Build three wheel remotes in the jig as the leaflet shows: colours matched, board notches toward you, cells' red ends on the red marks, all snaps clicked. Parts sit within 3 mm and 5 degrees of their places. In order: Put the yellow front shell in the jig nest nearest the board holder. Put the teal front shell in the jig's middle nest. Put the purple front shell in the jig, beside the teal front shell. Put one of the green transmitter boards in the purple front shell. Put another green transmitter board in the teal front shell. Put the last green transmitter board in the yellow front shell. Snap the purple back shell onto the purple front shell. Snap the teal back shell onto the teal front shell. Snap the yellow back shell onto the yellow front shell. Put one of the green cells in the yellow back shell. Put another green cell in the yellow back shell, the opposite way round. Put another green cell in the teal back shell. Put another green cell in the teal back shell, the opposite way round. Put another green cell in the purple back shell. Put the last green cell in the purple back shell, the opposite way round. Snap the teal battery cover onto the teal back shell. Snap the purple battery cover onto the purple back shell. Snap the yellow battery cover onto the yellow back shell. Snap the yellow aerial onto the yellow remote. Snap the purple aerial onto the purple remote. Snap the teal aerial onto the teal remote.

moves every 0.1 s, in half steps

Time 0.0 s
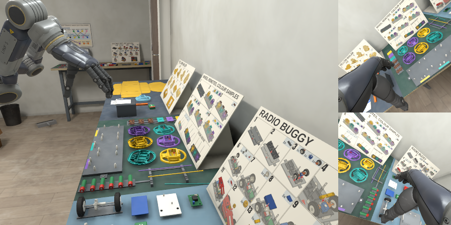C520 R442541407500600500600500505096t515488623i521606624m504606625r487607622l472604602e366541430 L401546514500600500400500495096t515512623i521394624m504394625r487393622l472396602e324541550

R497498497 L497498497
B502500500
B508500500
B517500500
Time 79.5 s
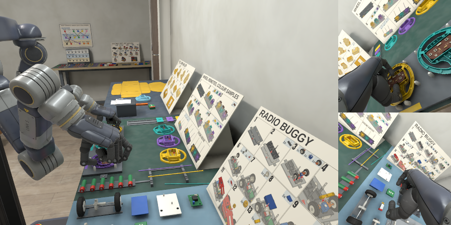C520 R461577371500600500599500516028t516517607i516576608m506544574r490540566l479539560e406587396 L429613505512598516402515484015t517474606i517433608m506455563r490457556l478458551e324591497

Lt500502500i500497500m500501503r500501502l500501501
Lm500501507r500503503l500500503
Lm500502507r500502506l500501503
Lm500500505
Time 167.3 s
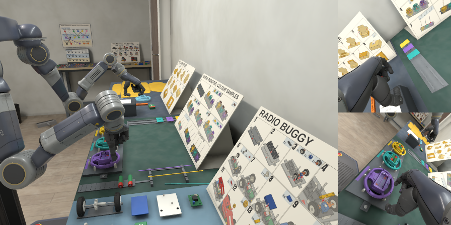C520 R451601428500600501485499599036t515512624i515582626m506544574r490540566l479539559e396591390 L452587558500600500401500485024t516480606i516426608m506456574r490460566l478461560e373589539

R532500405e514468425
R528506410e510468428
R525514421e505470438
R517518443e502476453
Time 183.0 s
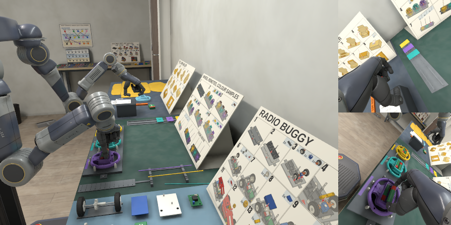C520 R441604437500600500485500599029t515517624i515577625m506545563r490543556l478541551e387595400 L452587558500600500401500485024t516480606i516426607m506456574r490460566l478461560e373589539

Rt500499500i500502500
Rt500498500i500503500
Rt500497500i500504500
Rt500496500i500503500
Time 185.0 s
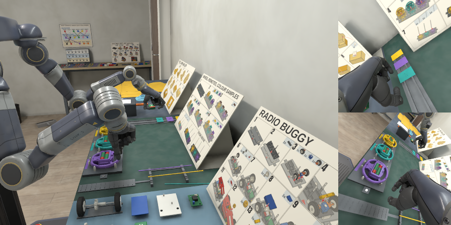C520 R459594415500600501502499600006t515532624i515561626m506544574r490540566l478539560e400586383 L482604545502600500402502483024t516480606i516426607m506456574r490460566l478461560e384585536

R559474421499516498500t500501500i500500499m500500501r500500501l501500500e527446421 L543538479
R557474425499518498500i499505501m500500501r500500501e524442427 L524524488500498497500
R554476430500516500500t499494502l500500501e525448447 L509508495
R546480440500514500500e524460469 L500500500
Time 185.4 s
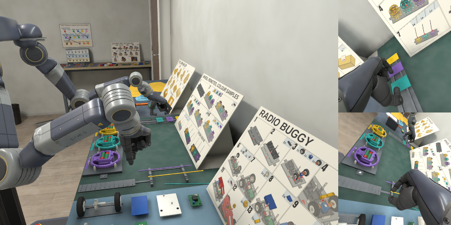C520 R472589398500600500514500599004t515533624i516561625m506544574r490540566l479539560e406574368 L488610542503600501402503482024t516480606i516426607m506456574r490460566l478461560e387585535

R535484455499510498500
R519490473499506498500
R507494489
hold
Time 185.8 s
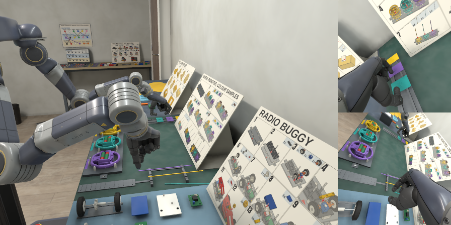C520 R478587392500600500520500598005t515532625i515561625m506544574r490540566l479539560e409570365 L488610542504600501402504482024t516480606i516426607m506456574r490460566l478461560e387585535

hold
R497500503
hold
hold
R498498504 L497500503
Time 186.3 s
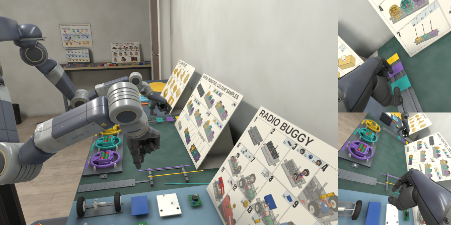C520 R478587392500600500520500598005t515532625i515561625m506544574r490540566l479539560e409570365 L488610542504600501402504482024t516480606i516426607m506456574r490460566l478461560e387585535

hold
R497500503
hold
hold
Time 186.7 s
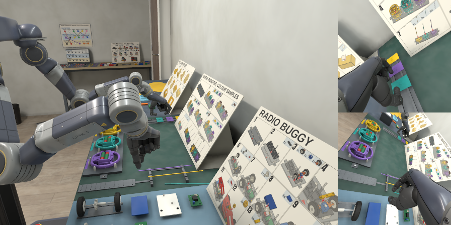C520 R478588392500600500520500598005t515532625i515561625m506544575r490540566l479539560e408571366 L488610542504600500402504482024t516480606i516426607m506456574r490460566l478461560e386585535

L496510501
L491522502500498500500
L491526502
L494522500
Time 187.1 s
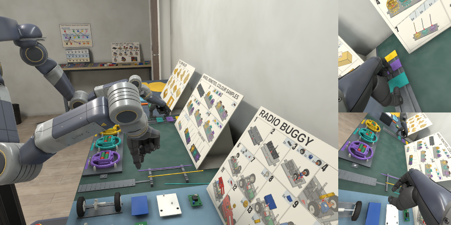C520 R478587392500600500520500598005t515532625i515561625m506544575r490540566l479539560e408571366 L487615542503600500402503481024t516480606i516426607m506456574r490460566l478461560e385586534

L497520500
L497516500
L497508500
L498502501
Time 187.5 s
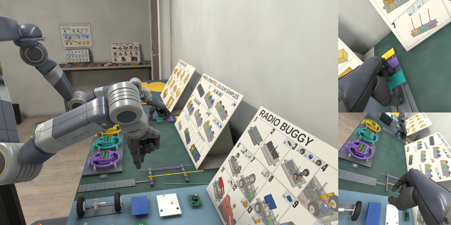C520 R478587392500600500520500598005t515532625i515561625m506544574r490540566l479539560e408571366 L487618542503600501402503481024t516480606i516426607m506456574r490460566l478461560e384587534

hold
Lt500497500i500504500
Lt501496500i501505500
Li501505500
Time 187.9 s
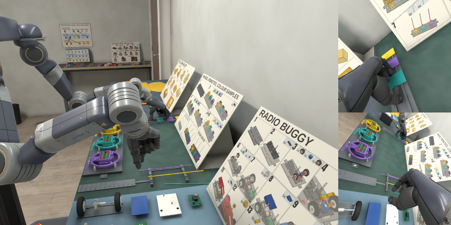C520 R478587392500600500520500598005t515532625i515561625m506544574r490540566l479539560e408571366 L487618542503600501402503481019t517477606i517430608m506456574r490460566l478461560e384587534

Lt501497500i501505500
Lt500501500i500501500
Lt499498499i500503499m500500499r500500499l501499499
Lm500500497r500500497l501500497
Lt500495499i500504499l501500497
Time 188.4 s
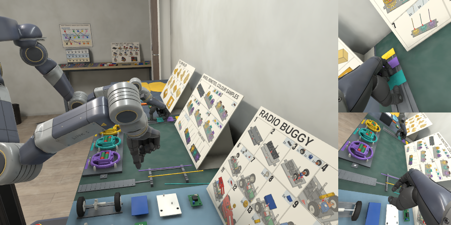C520 R478587392500600500520500598005t515532625i515561625m506544574r490540566l479539560e408571366 L487618542503600501402504481018t517477606i517431608m506456573r490460565l479461559e384587534

Lm500500497r500500497
Li501506498m500500497r500500497l500500498
Lt500496499m500500497l500500498
L497498500t500495498i501507497m500500497r499500497l500499498
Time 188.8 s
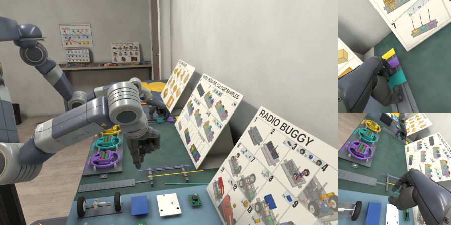C520 R477587392500600500520500598005t515532625i515561625m506544575r490540566l479539560e409571366 L487618542504600501402504481018t517476606i517431608m506456569r491460561l479461555e384587534

L497490500m500500497l501499498
L497480500m500500497r500499497l501499498
L497470500
L493464495m500499497r500499498l500499498
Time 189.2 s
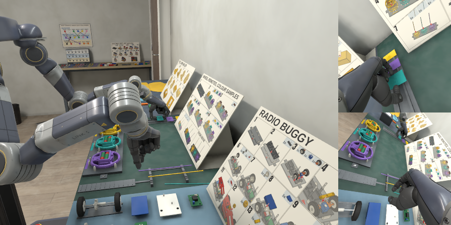C520 R478587392500600500520500598005t515532625i515561625m506544574r490540566l479539560e408571366 L487614542503600501402503481017t517476606i517431608m506456565r490459558l479460553e384586534

L482454479
L469450458
L453466435r500499499l499499499
L441486419
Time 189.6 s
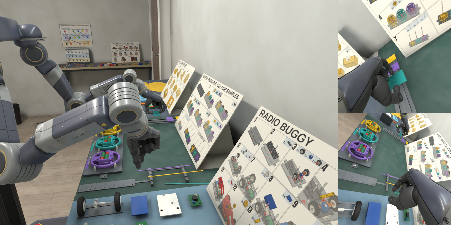C520 R478587392500600500520500598005t515532625i515561625m506544575r490540566l479539560e408571366 L481605534504600501402504481018t517476606i517431608m506455563r490458557l478459551e382588532

L436496410
L436500410
L436502410
L437500411498502501500
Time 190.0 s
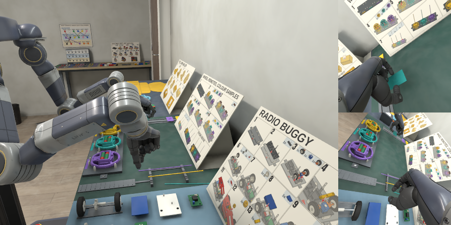C520 R477587392500600500520500598005t515532625i515561625m506544575r490540566l479539560e409570366 L467605514504600501402504481018t517476606i517431608m506455563r490458556l478458551e373593524

L436500413
L436500413
L439500416
L444498422
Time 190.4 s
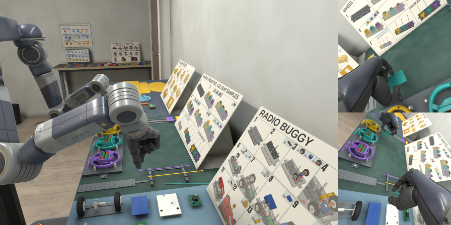C520 R477587392500600500520500598005t515532625i515561625m506544575r490540566l479539560e409570366 L454605495504600500402504481018t517476606i517431608m506455563r490458556l478458551e366596519

L455500438
L469500458
L483498480
hold
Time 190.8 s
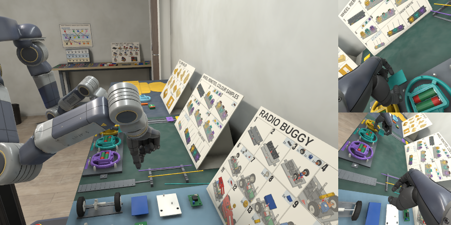C520 R478588392500600500520500598005t515532625i515561625m506544574r490540566l479539560e409570366 L447605485504600500402504481018t517476606i517431608m506455563r490458556l478458551e364597517

hold
L498500501
L496500498
L483500486
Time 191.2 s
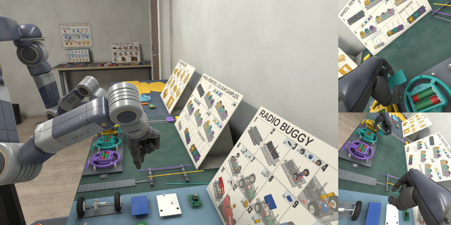C520 R478588392500600500520500598005t515532625i515561625m506544575r490540566l479539560e409570366 L446605484503600500402503481018t517476606i517431608m506455563r490458556l478458551e364597517

L468502472500502500500
L456504458
L451502452
L456502458
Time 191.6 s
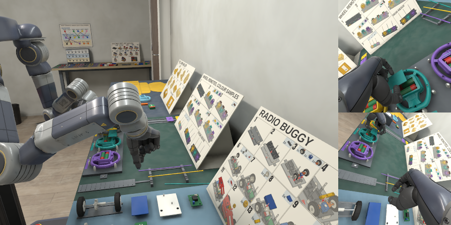C520 R477587392500600500520500598005t515532625i515561625m506544574r490540566l479539560e409570366 L437606475504600500402504482018t517476606i517431608m506455563r490458556l478458551e361597516

L467504468501502502500
L479506481
L488510492
L495512497
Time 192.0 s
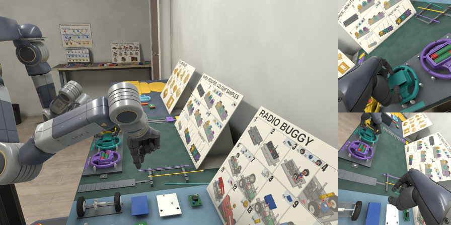C520 R478588392500600500520500598005t515532625i515561625m506544575r490540566l479539560e409570366 L434607471503600501402503483018t517476606i517431608m506455563r490458556l478458551e360597515

L497512500t500497499i501505498r500499500
Lt500499500i500502500
Lt500501500i500499500r500501500
Lt500502500i500498500r500501500
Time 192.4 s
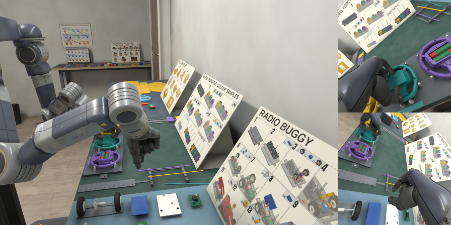C520 R478588392500600500520500598005t515532625i515561625m506544575r490540566l479539560e409570366 L434609471503600501401503483019t517477607i517431608m506455563r490458556l478458551e358597515

Lt500504500i500496500
Lt500502500m500501504r500501503l501502502
Lm500502507r500501504l500501503
Lm500502507l501502506
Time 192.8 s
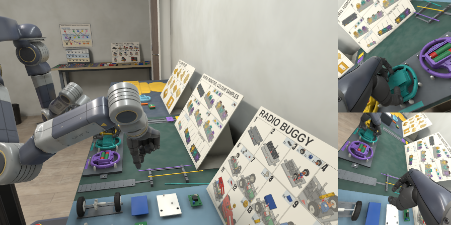C520 R478588392500600500520500598005t515532625i515561625m506544575r490540566l479539560e409570366 L434609471503600501401503483022t517479607i517427608m506457568r491459559l478459553e358597515

Li500500499m500500506r500501506l500500504
L498492501m500499504
L498486501m500499503r500500504l500500502
Ll501501503
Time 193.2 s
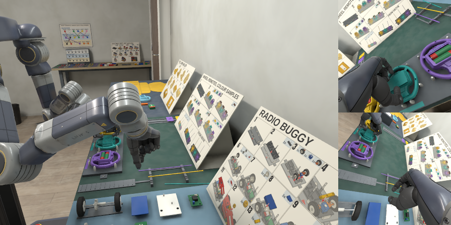C520 R478588392500600500520500598005t515532625i515561625m506544575r490540566l479539560e409570366 L434607471503600501401503483022t517479607i517427607m506456573r491460565l478460558e360597515

hold
Lr499500501
hold
Lt500495500i500504500
Li500505500
hold
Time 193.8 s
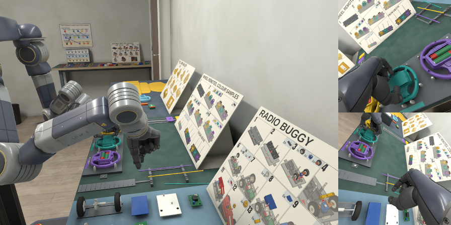C520 R478588392500600500520500598005t515532625i515561625m506544575r490540566l479539560e409570366 L434607471503600501401503483017t517476607i517430607m506456574r490460566l479461560e360597515

Lt500498500i500504501
Li500503500
Lt500498500
Lt500500499i500503499
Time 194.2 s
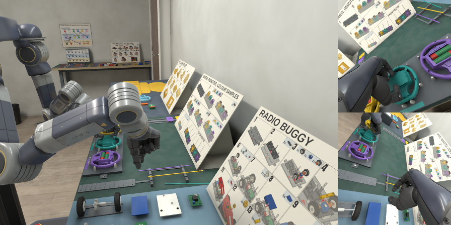C520 R478588392500600500520500598005t515532625i515561625m506544574r490540566l479539560e409570366 L434607471503600501401503483013t517473607i517434608m506456574r490460566l479461560e360597515

Lt500495498i501507498m500500498r500500498l500500498
Lt500499500i500501500m500500501r501500500l501500500
L498504501500498500500i500498501m500500501r500500501
L497512500498494501500r500500501l500500501
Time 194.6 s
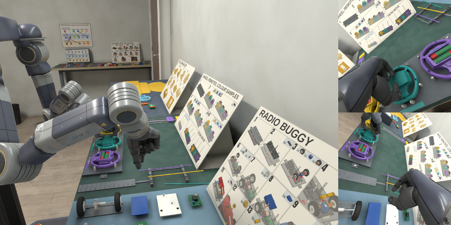C520 R478588392500600500520500598005t515532625i515561625m506544574r490540566l479539560e409570366 L434607471503600501402503482010t517471606i518436607m507457574r490460566l479461559e360597515

L497514500
L498514501
L498518501
L498522501501500502500t501500501i499499501
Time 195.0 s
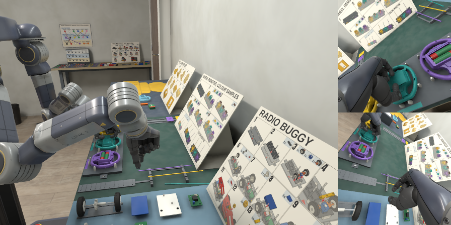C520 R477587392500600500520500598005t515532625i515561625m506544574r490540566l479539560e409570366 L434609471503600500402503480011t517471605i518435607m506456574r490460566l478461560e359597515

L498522501
Lt501501502i499499502
hold
Lt501499501i500500501
Lt501496500i500503500m500500497r500500498l501500498
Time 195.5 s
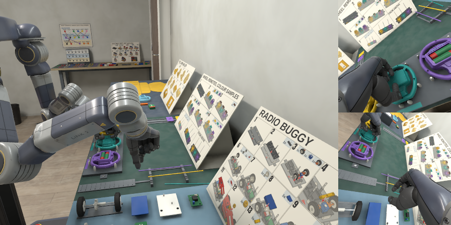C520 R477587392500600500520500598005t515532625i515561625m506544575r490540566l479539560e409570366 L434609470503600500402503481010t517471605i518434606m507456574r490460566l478461560e359597515

L498512501t501495499i500505499r500500497
L498504501t501496500m500500497r500500497l501500497
L498494501i500503500m500500497r500500497
L496488501l500500498
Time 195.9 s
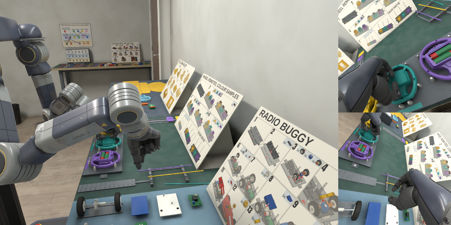C520 R478588392500600500519500598005t515532625i515561625m506544574r490540566l479539560e409570366 L434609470502600500402502480004t517467604i518438605m507456570r490460563l479461557e360597515

L496488501t500503501i499498501m500500499r500500499l501500500
Lt500509502i499492502m500500502r500500502l500500502
Lt499511502i498489502m500500505l500500504
Lt499509501r500500502l500500502
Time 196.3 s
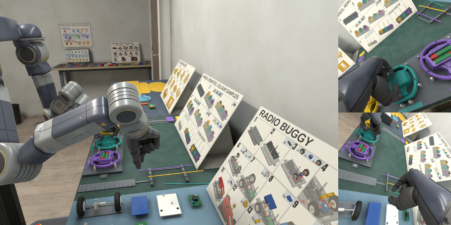C520 R477587392500600500520500598005t515532625i515561625m506544575r490540566l479539560e409570366 L434608470502600501402502480015t517474606i517431607m507457571r490460564l479461558e361597515

Lr500500502l500500502
Lr500500502
hold
hold
L497504503500500497500
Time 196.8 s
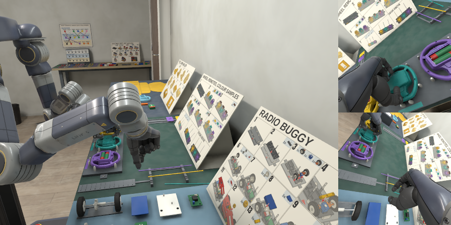C520 R478587392500600500520500598005t515532625i515561625m506544575r490540566l479539560e409570366 L434608470502600501402502480022t517479606i517427608m507456574r490460566l479461560e361597515

L498510504t501496500i501504500
Lt501495500i501505500
Li501505500
L498500501t499500500i500501500
